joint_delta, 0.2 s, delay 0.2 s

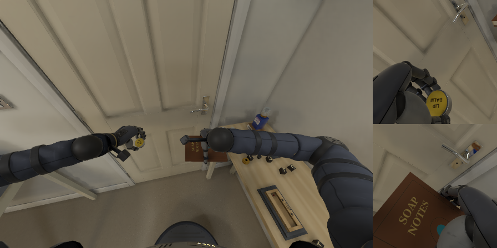R joints 66 36 -81 129 35 -96 85, 450 -81 166, 0 0 -100, 100 0 0, 96, tips 17 -26 116, 21 113 120, 4 113 121, -12 112 119, -28 105 102. L joints 67 76 -86 135 29 -45 60, 467 214 181, 24 -10 -97, -90 36 -26, 40, tips 16 -17 125, 22 -72 126, 5 -72 125, -12 -65 122, -28 -67 110. Torso joints 795. Base. Head 0 46. Camera 131 0 647, 70 0 -72, 0 -100 0

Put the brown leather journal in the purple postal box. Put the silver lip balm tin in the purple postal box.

R500503501502501501500500t494516505i499475506m500490502r501487504l500501499 L501497501500502496500485t503467491i499522494m500513496r500500500l500500500 B500500542 E501500
